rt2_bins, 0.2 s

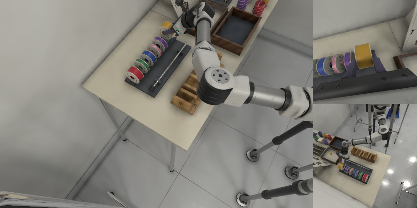R 874 -249 111, 68 -11 -72, -15 -99 1, 41. Camera 574 469 894, 22 -38 -90, -91 -42 -5

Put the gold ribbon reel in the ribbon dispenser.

0 110 143 153 130 132 128 184
